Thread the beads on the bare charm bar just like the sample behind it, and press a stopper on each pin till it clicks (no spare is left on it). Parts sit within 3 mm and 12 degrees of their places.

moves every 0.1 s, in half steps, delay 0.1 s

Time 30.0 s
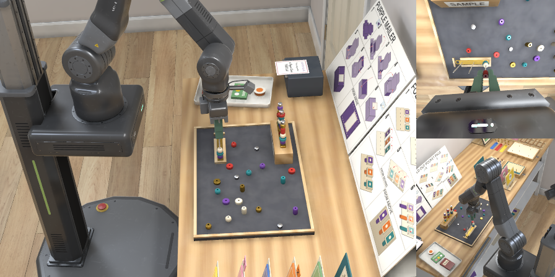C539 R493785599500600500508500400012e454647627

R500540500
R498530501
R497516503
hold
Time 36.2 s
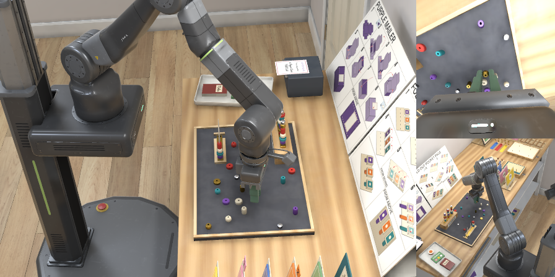C539 R514796552500600500473500404014e472669599

R458468590
R459470592
R459470592
R458470590
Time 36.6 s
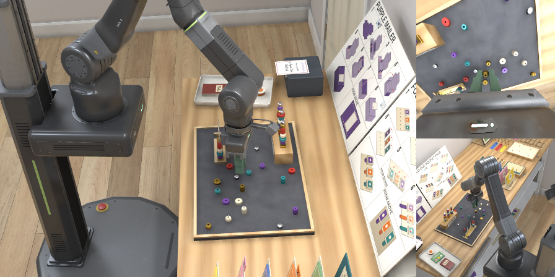C539 R505788571500600500473500404014e464657611

R460470588
R461472585
R465476576
R472482557
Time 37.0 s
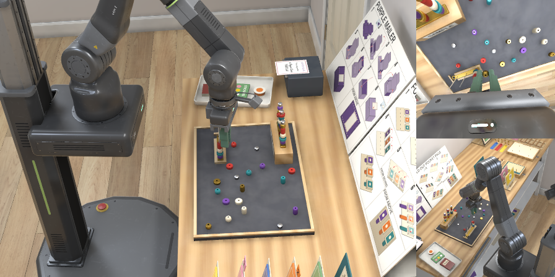C539 R496782590500600500473500404014e454648624

R482488534
R494494514
hold
R500500500
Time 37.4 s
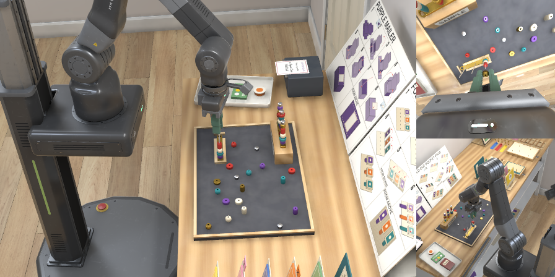C539 R492779599500600500473500404014e449644629

hold
hold
R498514501
R498528501
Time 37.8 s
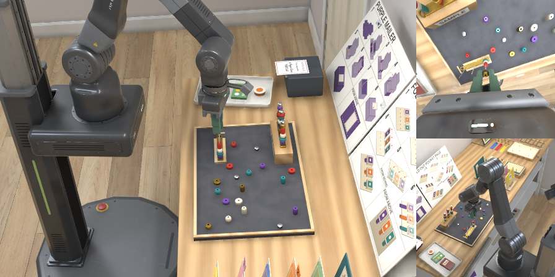C539 R492780599500600500473500404014e450644629

R500530500
R500524500
R499524502
R499526502
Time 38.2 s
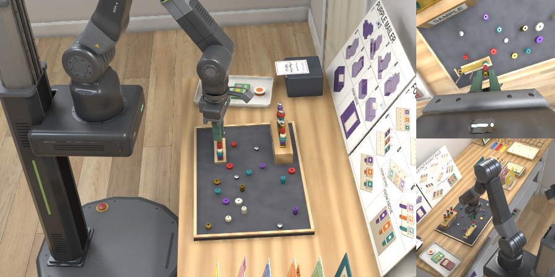C539 R492786599500600500473500404014e455647627

R498516501
R498506501
hold
hold
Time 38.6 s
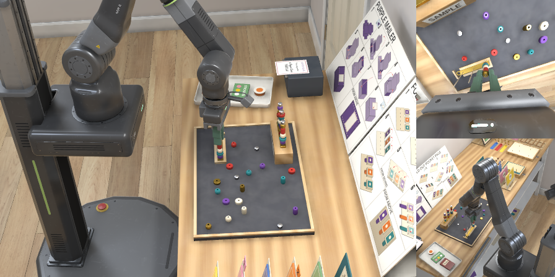C539 R492790599500600500473500404014e458649626

R498498501500500500510
hold
hold
hold
R498494501
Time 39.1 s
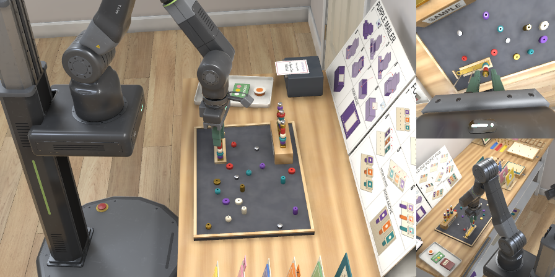C539 R492790599500600500473500404024e458649626

R499476502
R501460504
R509462516
R521476530
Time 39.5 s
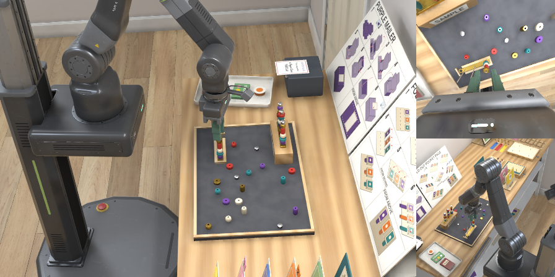C539 R493784599500600500473500404024e454647627

R533502545
R538528554
R531550545
R523562529
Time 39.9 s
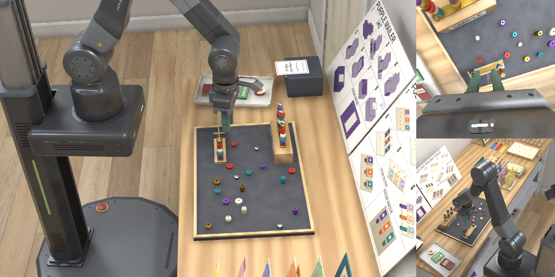C539 R500786609500600500473500404024e457648632

R510558514
R504544505
R499522502
R498506501
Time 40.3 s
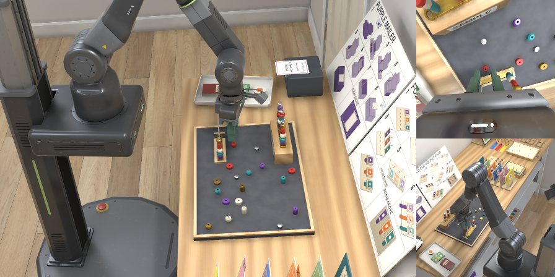C539 R502798612499600500473500404024e469655633

hold
hold
hold
R498516501
R498532501
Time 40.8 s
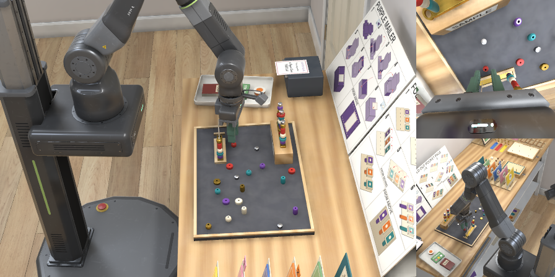C539 R502798612500600500473500404024e469656633

R498534501
R498524501
R498512501
hold
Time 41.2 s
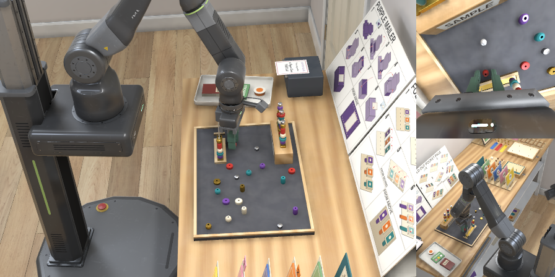C539 R502805612500600500473500404024e475660632

hold
hold
R498498501500500500476
hold
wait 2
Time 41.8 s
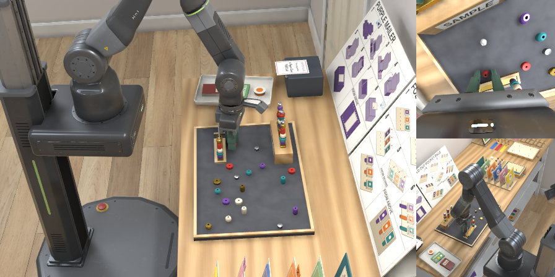C539 R502805612500600500473500404017e475660632

hold
hold
R498486501500502500500
R498464501500506500500
R498444501500514500500
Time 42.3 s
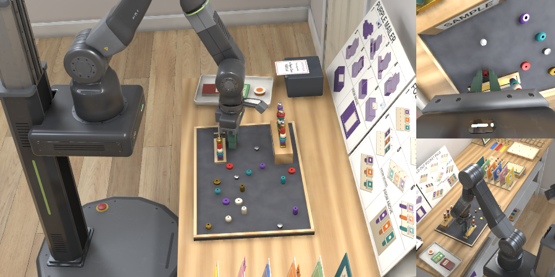C539 R502804612500600500473500404015e474660632

R496430501500524500500
R494424500500530500500
R489424497500532500500
R482434495500530500500
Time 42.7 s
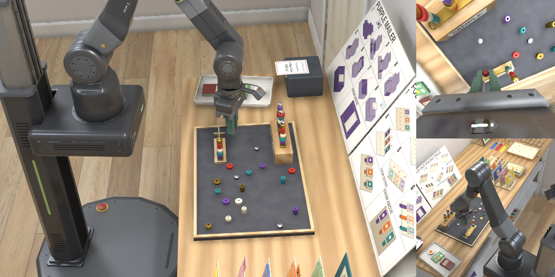C539 R502790612500600500457500410015e462651634

R471452491500526500500
R463470487500522500500
R461488488500520500500
R469498492500514500500
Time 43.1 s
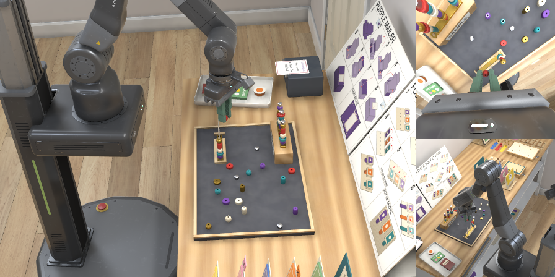C539 R496779610500600500440500420015e450644634

R484500496
hold
hold
hold
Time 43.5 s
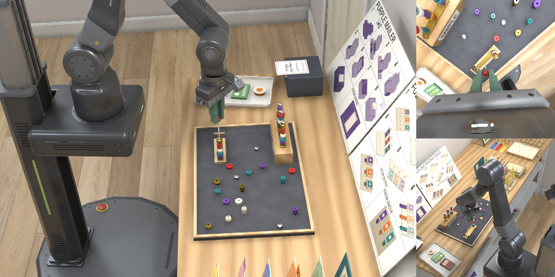C539 R492779609500600500435500424015e448643634

hold
hold
R500500500
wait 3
R498514501
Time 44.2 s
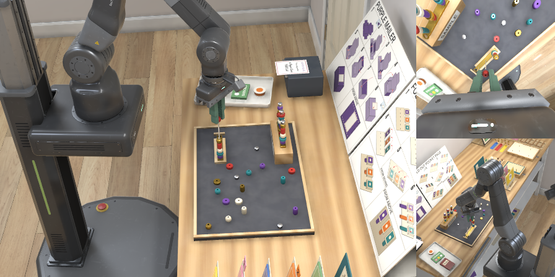C539 R493779609500600500435500424015e448643634

R498528501
R498532501
R498530501
R498542501
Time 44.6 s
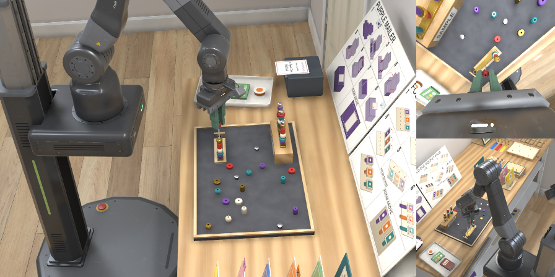C539 R492785609500600500435500424015e452645633

R498556501
R498564501
R498564501
R498550501
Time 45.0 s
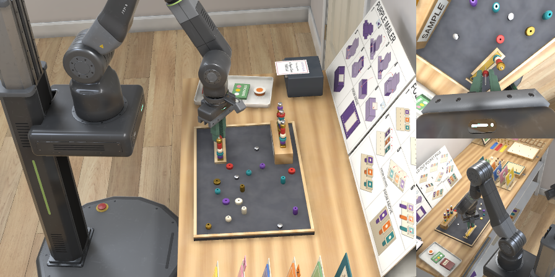C539 R492797609500600500435500424015e464652631

R498534501
R498516501
hold
R498500501
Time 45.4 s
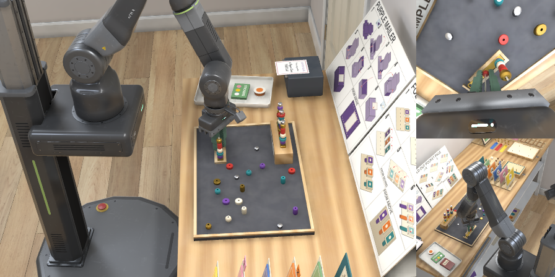C539 R492804609500600500435500424015e471657629

hold
R498500501500500500514
hold
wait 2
R498494501
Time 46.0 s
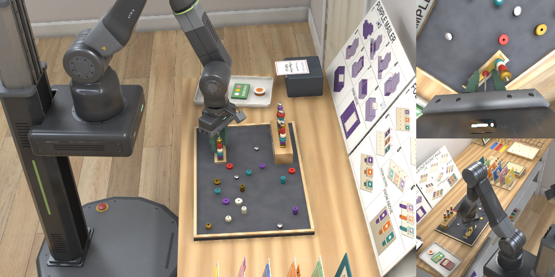C539 R492804609500600500435500424029e471658629

R498470501
R498442501
R498418501
R499408498
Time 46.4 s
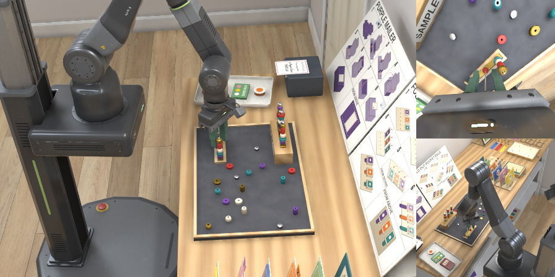C539 R492798609500600500435500424029e465653630

R499420488
R497444474
R493476444
R492504417
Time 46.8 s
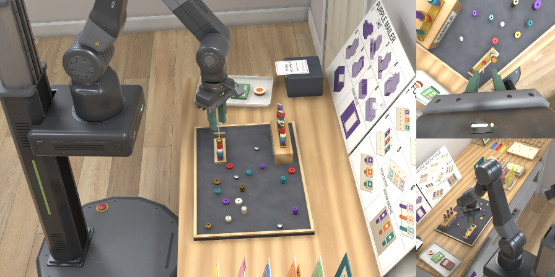C539 R492781606500600500435500424029e450644632

R491526405
R492540405
R493552415
R493558429
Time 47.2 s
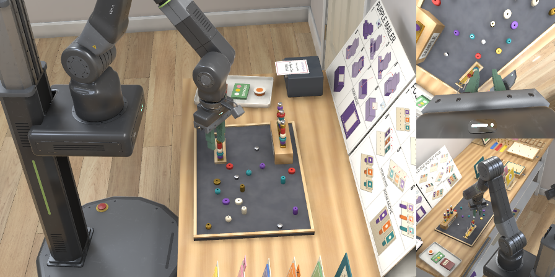C539 R491785586500600501435501424029e454648620

R494556454
R496548478
R498526494
R498506501
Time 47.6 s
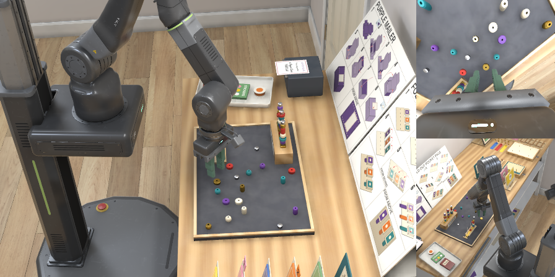C539 R490797575500600501435501424029e463657609

hold
hold
hold
hold
R499516502
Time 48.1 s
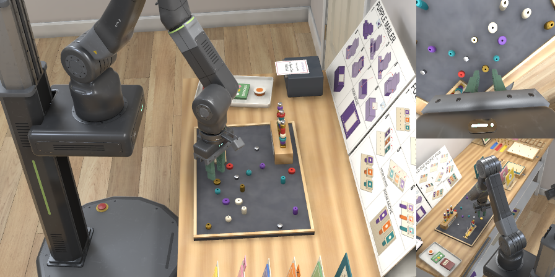C539 R490798575500600500435500424029e464658608

R499534502
R498534501
R498524501
R499512502
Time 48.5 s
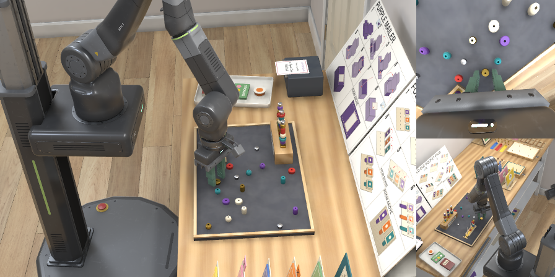C539 R490805575500600500435500424029e467661606

hold
hold
R498498501
R498498501500500500471
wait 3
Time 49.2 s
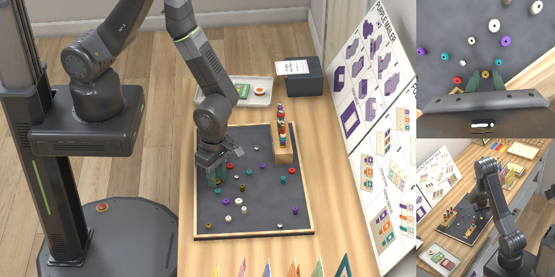C539 R490806575500600500435500424029e468662606

hold
hold
R499494502
R499470504
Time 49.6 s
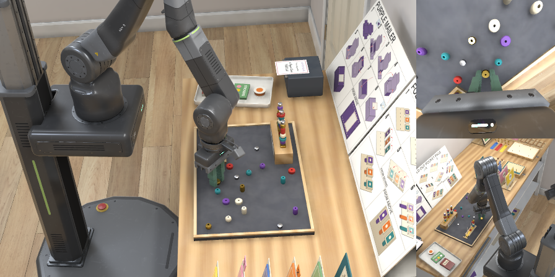C539 R490806575500600500435500424018e468662606

R498442509
R500424531
R503418557
R505428579
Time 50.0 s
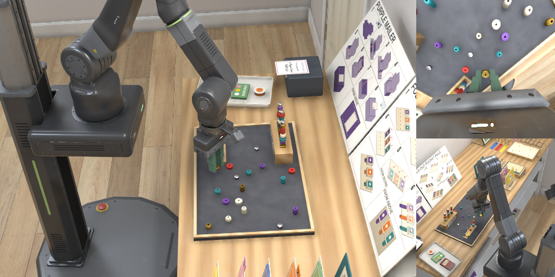C539 R490793579500600500435500424018e461655612

R506444592
R507454593
R506460592
R504470576
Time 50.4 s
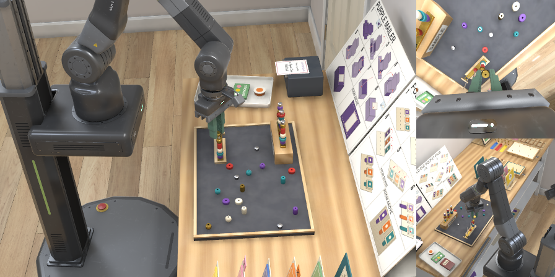C539 R492780599500600500435500424018e451645627

R504478553
R501488527
R500496508
hold
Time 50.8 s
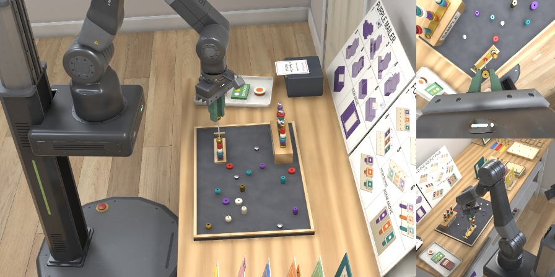C539 R492777609500600500435500424018e446642634

R500500500
R498504501
R498520501
R500536500
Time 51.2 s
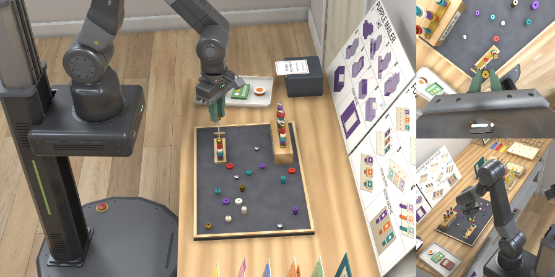C539 R492778609500600500435500424018e446642634

R500534500
R498528501
R498532501
R498544501
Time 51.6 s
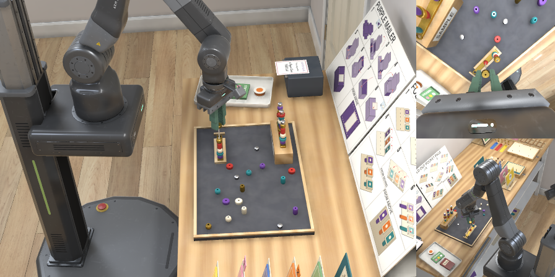C539 R493785609500600500435500424018e453645633

R498556501
R498560501
R500550500
R500534500
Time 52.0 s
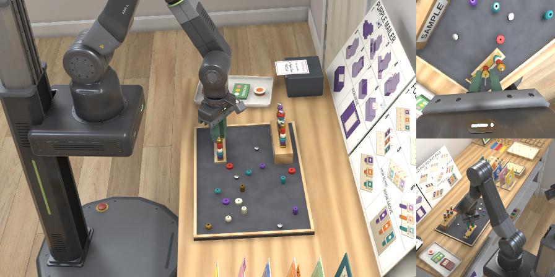C539 R492797609500600500435500424018e464652631

R498516501
hold
hold
hold
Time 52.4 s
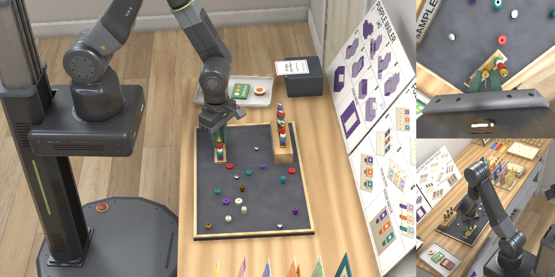C539 R492801609500600500435500424018e468655630

R500498500500500500510
R500498500500500500509
hold
hold
hold
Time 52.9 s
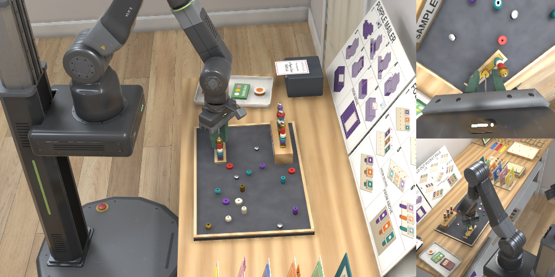C539 R493801609500600500435500424027e468655630

hold
R498484501
R498456501
R496432501
R498418501
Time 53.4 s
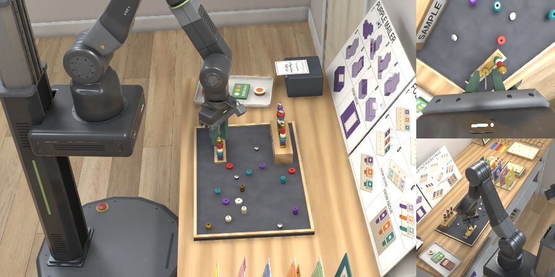C539 R493796609500600500435500424027e464652630

R506428490
R519452472
R536482449
R549506429
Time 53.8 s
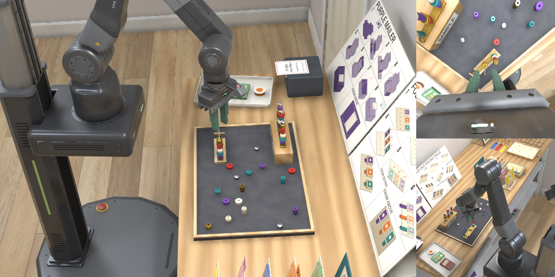C539 R495782606500600500435500424027e452645632

R556520418
R560524415
R560524415
R558524416
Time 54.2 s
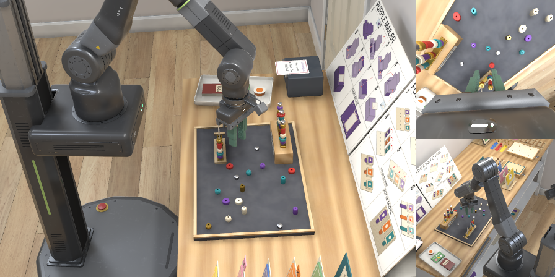C539 R507785589500600501435500424027e462652622

R558524416
R558524416
R558524416
R558524416
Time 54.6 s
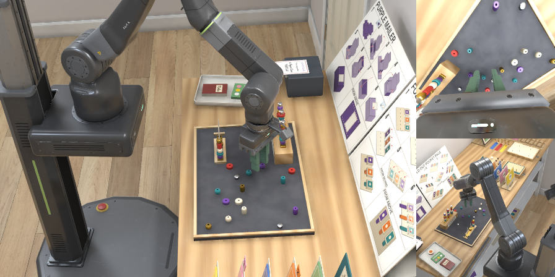C539 R520790570500600501435500424027e472664610

R556522418
R555522423
R548520433
R536514449
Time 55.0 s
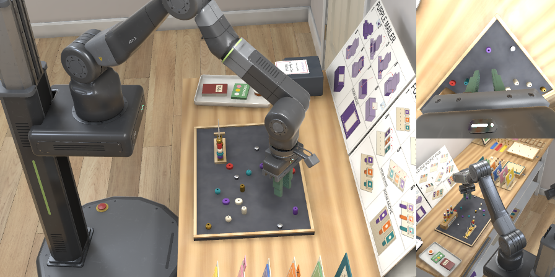C539 R533796551499600501435500424027e481678599

R520508468
R507502488
hold
hold
